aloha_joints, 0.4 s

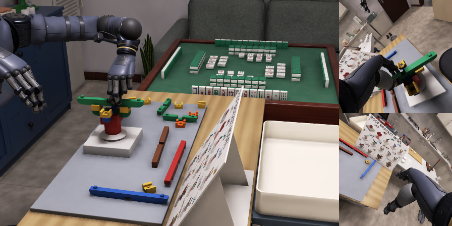R joints 92 77 -51 123 87 -98 43, 424 -334 329, 0 0 -100, 100 0 0, 96, tips 15 -12 123, 21 106 124, 4 106 125, -13 107 122, -28 104 102. L joints 81 45 -73 103 107 -67 -32, 486 81 172, 0 -6 -100, -5 100 -6, 11, tips 14 -34 124, 23 -60 125, 6 -60 125, -10 -43 56, -22 -42 51. Torso joints 609. Camera 1033 -1199 743, -26 87 -41, 96 28 -2
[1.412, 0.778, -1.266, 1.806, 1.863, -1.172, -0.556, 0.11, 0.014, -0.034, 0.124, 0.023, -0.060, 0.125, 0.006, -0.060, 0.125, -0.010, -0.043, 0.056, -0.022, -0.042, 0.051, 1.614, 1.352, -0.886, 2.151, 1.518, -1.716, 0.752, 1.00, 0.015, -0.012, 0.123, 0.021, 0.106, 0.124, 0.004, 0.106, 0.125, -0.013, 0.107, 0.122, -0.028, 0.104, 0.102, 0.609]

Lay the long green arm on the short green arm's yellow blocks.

[1.402, 0.775, -1.268, 1.798, 1.867, -1.170, -0.562, 0.00, 0.016, -0.050, 0.119, 0.022, -0.052, 0.122, 0.005, -0.053, 0.122, -0.010, -0.043, 0.056, -0.022, -0.042, 0.050, 1.614, 1.352, -0.886, 2.151, 1.518, -1.716, 0.751, 1.00, 0.015, -0.012, 0.123, 0.021, 0.106, 0.124, 0.004, 0.106, 0.125, -0.013, 0.107, 0.122, -0.028, 0.104, 0.102, 0.610]
